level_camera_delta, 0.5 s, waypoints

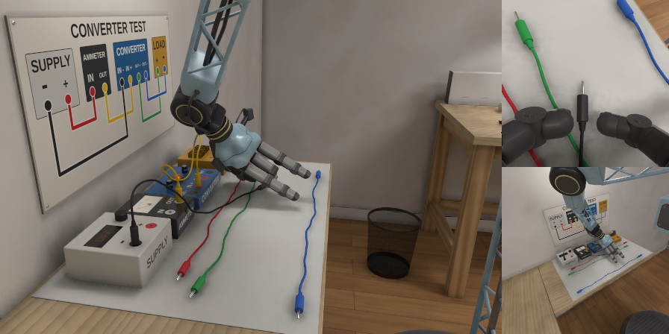R 23 380 937, 49 78 39, 74 -13 -66, 20, tips 0 -23 158, 30 122 159, 0 21 160, -30 122 159. Camera 408, 0 35 94, 100 0 0

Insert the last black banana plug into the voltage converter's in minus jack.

R501520504501492500499t500500500i500503497m500500500r500503497
